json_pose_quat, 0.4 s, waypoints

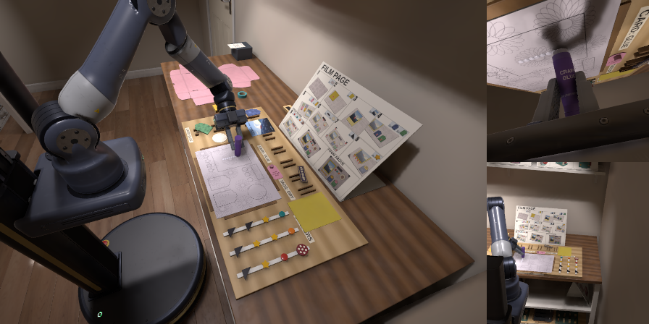R 499 11 67, 1 -77 -64, 100 1 0, 23. Base. Camera 307 -550 594, 25 65 -72, 94 -35 1
{"arm": {"position": [0.499, 0.011, 0.067], "rotation": [0.303, 0.634, 0.645, -0.301], "gripper": 0.023}, "base": [0.000, 0.000, 0.000]}

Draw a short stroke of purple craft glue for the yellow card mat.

{"arm": {"position": [0.502, 0.006, 0.075], "rotation": [0.281, 0.645, 0.654, -0.278], "gripper": 0.000}}
